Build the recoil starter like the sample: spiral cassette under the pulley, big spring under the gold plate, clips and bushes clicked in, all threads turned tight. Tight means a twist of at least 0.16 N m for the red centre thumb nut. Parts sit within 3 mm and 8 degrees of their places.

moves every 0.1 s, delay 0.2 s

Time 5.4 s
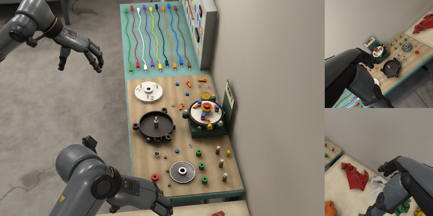C547 R490694352501600500600499501096t517487622i529606624m506607625r482607621e424682281 L439698475500600501400500499096t517513622i529394623m506393625r482393621e351712492

hold
R500498500 L500497500
R500492500e500492500 L500492500e500492500
R500484500e500483500 L500484500e499484500
R499477500e500478500 L499477500e500478500
R499473500e500476501 L499473500e502475500
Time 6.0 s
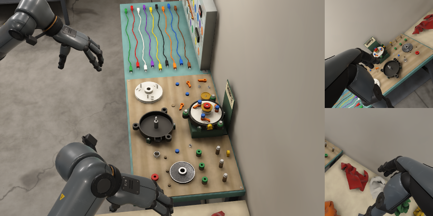C547 R491692352501600500600499501096t517487622i529606624m506607625r482607621e424681281 L440695475500600501400500499096t517513622i529394623m506393625r482393621e351711493

R500474500e500476501 L500474500e501475500
R500477500e500478500 L500477500e500477500
R500479500e500479500 L500479500e500479500
R500479500e500479500 L500479499e500479500
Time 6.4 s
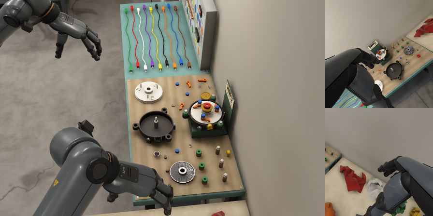C547 R490681352501600500600499501096t517487622i529606624m506607625r482607621e424671282 L439684475500600501400500499096t517513622i529394623m506393625r482393621e352700493

R500479499e500479500 L500479499e500479500
R500480499e500480499 L499480500e500480500
R500486500e500482498 L499486500e498484500
R500493500 L500493500
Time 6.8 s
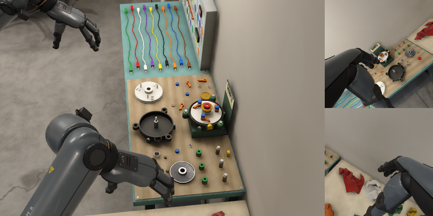C547 R491671352501600500600499501096t517487622i529606624m506607625r482607621e424662282 L439675475500600501400500499096t517513622i529394623m506393625r482393621e352691493

R500499500
hold
hold
hold
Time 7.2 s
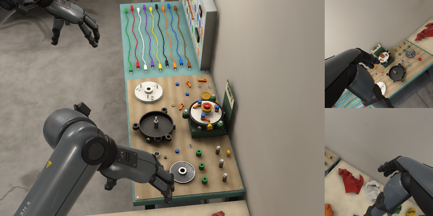C547 R490669352501600500600499501096t517487622i529606624m506607625r482607621e424657281 L439673475500600501400500499096t517513622i529394623m506393625r482393621e351687493

hold
R499499500 Lm500505500r500501500
Lm500529496r502518501
Lm500553478r504547491
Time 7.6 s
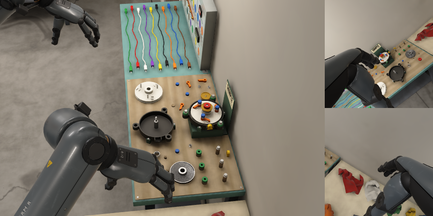C547 R490669352501600500600499501096t517487622i529606624m506607625r482607621e424657281 L439672475500600501400500499096t517513622i529394623m506393625r482393621e351687493

Li500501500m500553461r505562462
Lm500532456r503546447
Lm500512471
hold
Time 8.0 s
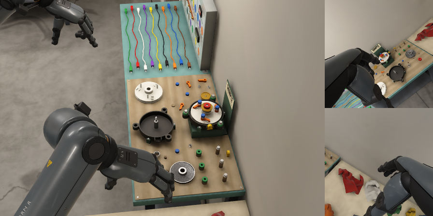C547 R490669352501600500600499501096t517487622i529606624m506607625r482607621e424657281 L439672475500600501400500499073t517513622i529395624m506450595r487452599e351687493

Lr500500494
hold
Rm500495500r500499500
Rm500471496r502482501
Rm500447478r504452490
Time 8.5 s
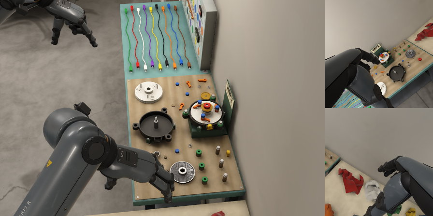C547 R490669352501600500600499501096t517487622i529606624m506607625r482607621e424657281 L439672475500600501400500499071t517513622i529395624m506456575r487460568e351687493

Ri500499500m500447461r505438462
Rm500468456r503456450
Rm500488471r501482462
Rr500497480
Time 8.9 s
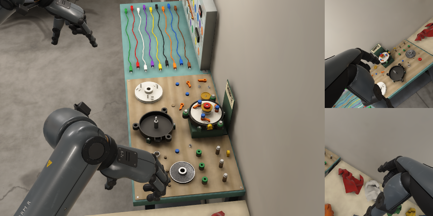C547 R490669352501600500600499501076t517487622i529606624m506556604r486558610e424657281 L439672475500600501400500499071t517513622i529395624m506456575r487460567e351687493

Rr500500492
Rr500500495
L501504499
L505514499501502501500
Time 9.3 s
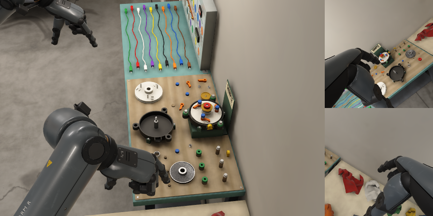C547 R490669352501600500600499501071t517487622i529605624m506544575r487540569e424657281 L439672475500600501400500499071t517513622i529395624m506456575r487460567e351687493

L509528497501504502500e499511499
L513542494501507503500e500518498
L516556489502510503500e501524496
L516566481502513503500e499528495
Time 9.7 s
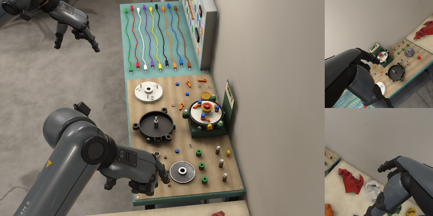C547 R490669352501600500600499501070t517487622i529605624m506544575r487540567e424657281 L441678475499600502400499502071t517513622i529395624m506456575r487460567e351689492

L513573472502516503500e499532493
L509575462501518502500e499534491
L505572452499520500500e497533489
L500566446498520499500e497533487
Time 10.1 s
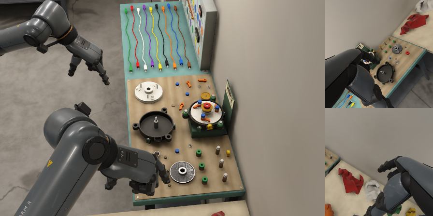C547 R491669352501600500600499501070t517487622i529605624m506544575r487540567e424657281 L448706468494600505402493520071t517513622i529395623m506456575r487460567e351700490

L496555444497519498500e498530486
L493544446496518497500e497526487
L492532453496515496500e497521489
L493522464496511497500e498516491
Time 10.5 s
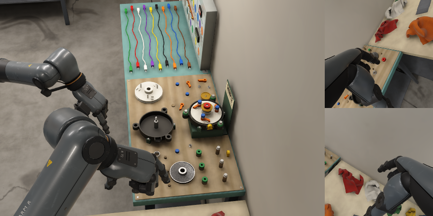C547 R490669352501600500600499501070t517487622i529605624m506544575r487540567e424657281 L448734446495600505412493548071t517513622i529395623m506456575r487460567e350714485

L495512477497507498500e499510494
L498504490
L499501498
hold
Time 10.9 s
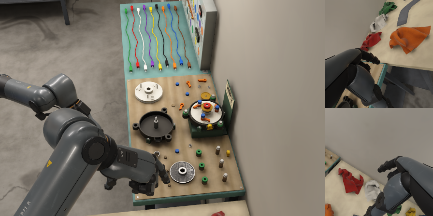C547 R490669352501600500600499501070t517487622i529605624m506544575r487540567e424657281 L446745430500600501422500563071t517513622i529395623m506456575r487460567e350721482

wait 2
R499501501501500500500
R498502505504499501500
R496505511508499502500
R493508518512498504500
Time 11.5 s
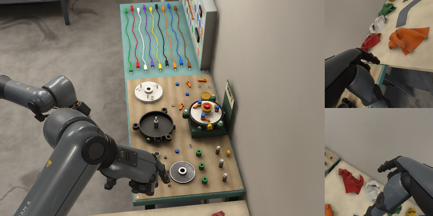C547 R490669352501600500600499501070t517487622i529605624m506544575r487540567e424657281 L446745429500600500422500563071t517513622i529395623m506456575r487460567e349721481

R489509525518498505500e501512495
R484508530523498507500e500514492
R480505534528498511500e499519490
R475500536533499515500e500525491
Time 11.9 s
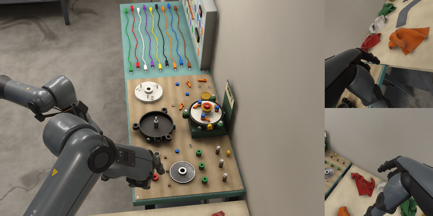C547 R487672360495598518600504504070t517487622i529605624m506544575r487540567e424661280 L446745429500600500422500563071t517513622i529395623m506456575r487460567e349721481

R472493536537501519500e498528489
R470484533541503523500e497531489
R470473526544505529500e495534488
R473462517547506535500e493536488
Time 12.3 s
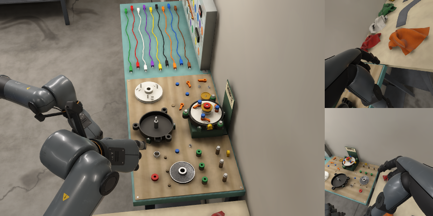C547 R476671377477577560597521511070t517487622i529605624m506544575r487540567e424671276 L446745429500600500422500563071t517513622i529395623m506456575r487460567e349721481

R480455504549506541500e489538486
R490450488550507547500e485538484
R503449471550507552500e482539485
R517455455550507557500e479541486
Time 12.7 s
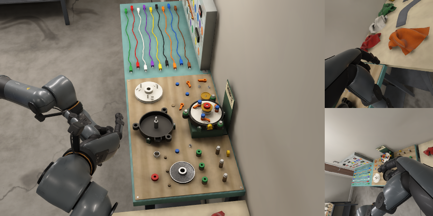C547 R464654386462507592580553529070t517487622i529605624m506544575r487540567e421685271 L446745430500600500422500563071t517513622i529395623m506456575r487460567e349721481

R530467442551506561500e475541486
R540486431551504564500e472539486
R546507425550502566500e469538487
R548530423550501567500e466536489
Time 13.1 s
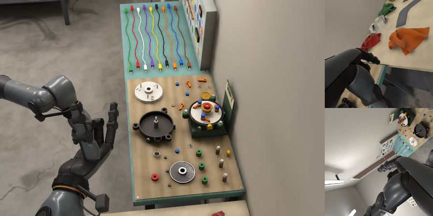C547 R472633369503426567532565569070t517487622i529605624m506544575r487540567e412701264 L446745429500600500422500563071t517513622i529395623m506456575r487460567e349721481

R543551426550501566500
R534570433548502565500
R522584443547503564500e460525490
R508593453543505561500e460523493
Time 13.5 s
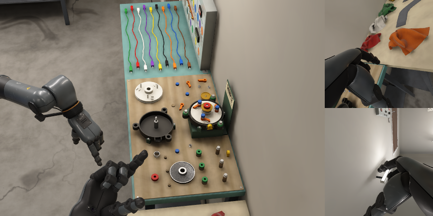C547 R494643335579439511493509599070t517487622i529605624m506544575r487540567e398715258 L446745429500600500422500563071t517513622i529395623m506456575r487460567e349721481

R493597462535507557500e460517492
R480593469526509552500e462509491
R469586476518509548500e466504491
R460577483512507544500e469500491
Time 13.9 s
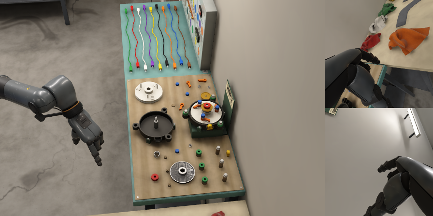C547 R499684313597524493519451585070t517487622i529605624m506544575r487540567e381723254 L446745429500600500422500563071t517513622i529395623m506456575r487460567e349721481

R453569489509506541500e472497491
R450559494507505537500e475496492
R449549497505503534500e478495493
R451539498504502530500e481495495
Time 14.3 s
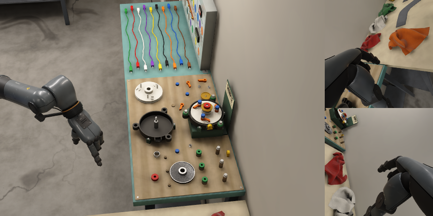C547 R485717306566575494555457572070t517487622i529605624m506544575r487540567e367724250 L446745429500600500422500563071t517513622i529395623m506456575r487460567e349721481

R455531499503502526500e484495496
R461524500501501521500e487495496
R469517500500500517500e491495496
R477511500500500513500
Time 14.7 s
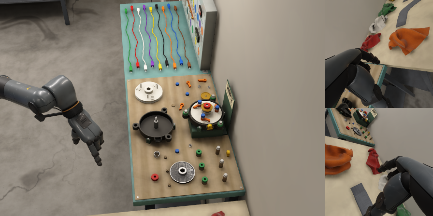C547 R459740304520598500574486566070t517487622i529605624m506544575r487540567e357722248 L446745429500600500422500563071t517513622i529395623m506456575r487460567e349721481

R486506500500500507500
R494503500500500503500
hold
hold
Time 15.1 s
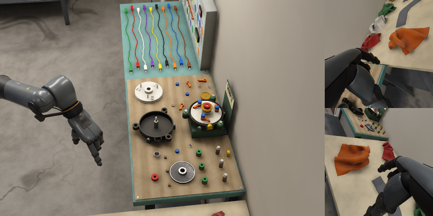C547 R448745304501600500575499566070t517487622i529605624m506544575r487540567e354721247 L446745429500600500422500563071t517513622i529395623m506456575r487460567e349721481

R501499500t500504501i499491501 Lt500496501i499509501
Rt500509502i499486502 L500499500t500491502i499514502
Rt500511501i499485497 Lt500489501i499516497
Rt500512500i499487492 Lt500488500i499513492
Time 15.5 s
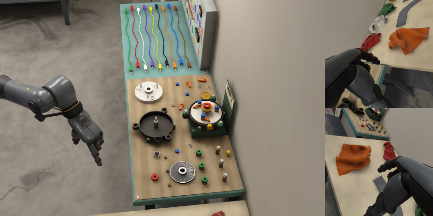C547 R448745305500600500575500566068t517488622i529603624m506544575r487540567e354720247 L446745429500600500422500563069t517512622i529397624m506456575r487460567e349721481

Rt500511495i499488486 Lt500489495i499512486
Rt500512488i499489487 Lt500488488i499511487
Rt500512485i499490492 Lt500488485i499510492
Rt500511488i499491497 Lt500489488i499509497
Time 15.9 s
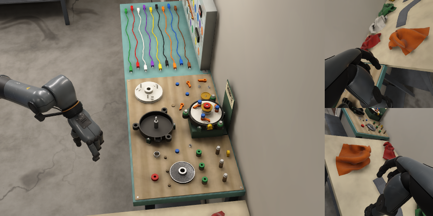C547 R448745304500600500575500566043t517503623i527582617m506544575r487540567e354720247 L446745429500600500422500563043t517497623i527418617m506456575r487460567e349721481

Rt500511494i500496500 Lt500489494i500504500
Rt500506499i500497499 Lt500496500i500503499
Rt501513497i499486495m500500497r500500498 Lt501487497i499514495m500500497r500499498
Rt500502500i500498500m500500499r500499500 Lt500498500i500502500m500499500r500499500
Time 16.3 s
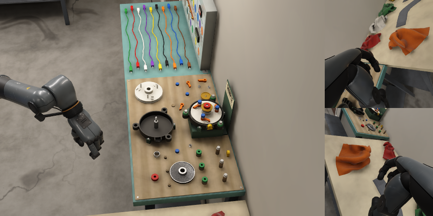C547 R448745304500600500575500566023t517518608i526571609m506544575r487540567e354720247 L446745429500600500422500563023t517482608i526429609m506456575r487460567e349721481

Rt500501500r500500501 Lt500498499
Rm500500502r500500501 Lm500500501r500500501
Rm500500501
hold
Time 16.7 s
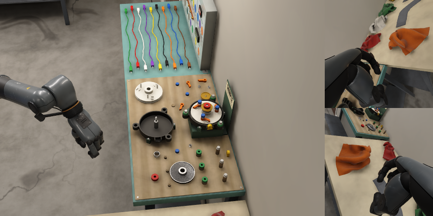C547 R448745304500600500575500566014t518524607i526567608m506544574r487540566e354720247 L446745429500600500422500563015t517476607i526434608m506456575r487459566e349721481

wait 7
B500500502
B500500508
B500500517
B500500528
L500500502 B500500537
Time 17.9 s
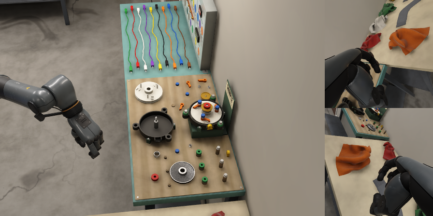C547 R448745305500600500575500566016t517524608i526569609m506544575r487540567e355720247 L445745430500600500422500562016t517476607i526431609m506456575r487459567e349721481

B500500545
R500500501 B500500552
R500500501 B500500558
L499500500 B500500564
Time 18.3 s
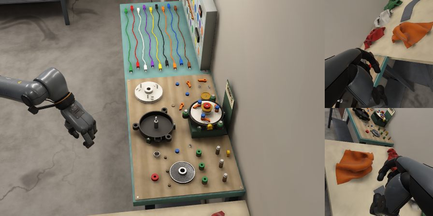C547 R454745317500600500568500573016t517524608i526569609m506544575r487540567e367720249 L438745441500600500416500554016t517476607i526431609m506456575r487459567e337721482

B500500570
R500499501 B500500576
B500500579
B500500581
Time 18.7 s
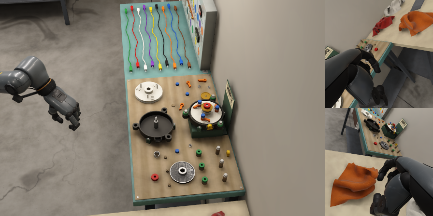C547 R461745339500600500553500585016t517524608i526569609m506544575r487540567e388721257 L422745458500600500407500537016t517476607i526431609m506456575r487459567e314721480

R500500500 B500500583
B500500584
B500500583
B500500582
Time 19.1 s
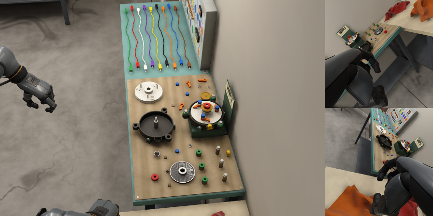C547 R463745370500600500531500595016t517524608i526569609m506544575r487540567e412721272 L397745476500600500401500514016t517476607i526431609m506456575r487459567e287721471

B500500580
B500500576
B500500571
B500500566
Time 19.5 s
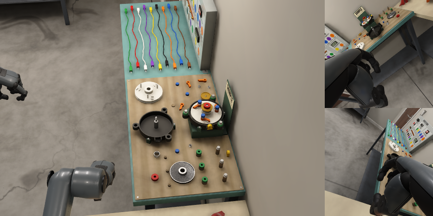C547 R458745400500600500507500600016t517524608i526569609m506544575r487540567e432721293 L368745487500600500401500490016t517476607i526431609m506456575r487459567e263721456

B500500560
B500500553
R501500499 B500500545
B500500536
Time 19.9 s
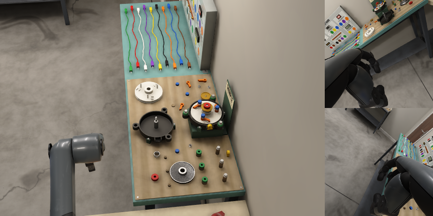C547 R448745424500600500487500599016t517524608i526569609m506544575r487540567e444720314 L343745491500600500405500470016t517476607i526431609m506456575r487459567e246721439

L501500500 B500500527
B500500519
B500500510
R501500499 L501500500 B502500503
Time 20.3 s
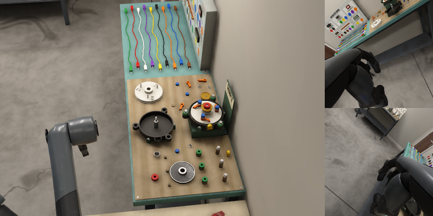C547 R441745436500600500476500597016t517524608i526569609m506544575r487540567e449720326 L328745491500600500409500460016t517476607i526431609m506456575r487459567e238721428

B508500499
R500500500500500501500 B517500499
B526500500
B535500500
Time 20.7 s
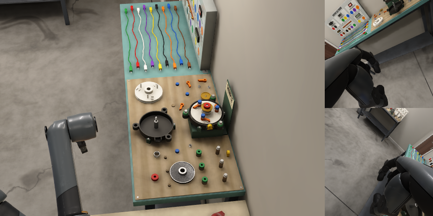C547 R440745438500600500474500597016t517524608i526569609m506544575r487540567e451720329 L326745491500600500409500458016t517476607i526431609m506456575r487459567e238721428

R502502503 B543500500
B550500500
B556500500
B561500500
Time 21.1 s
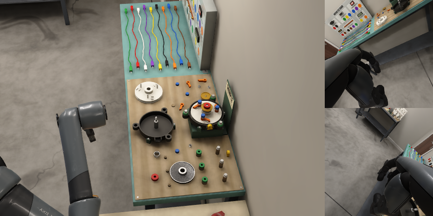C547 R446745451500600500474500597016t517524608i526569609m506544575r487540567e456721342 L333745504500600500409500458016t517476607i526431609m506456575r487459567e244721441

B565500501
B568500501
B570500501
B570500500
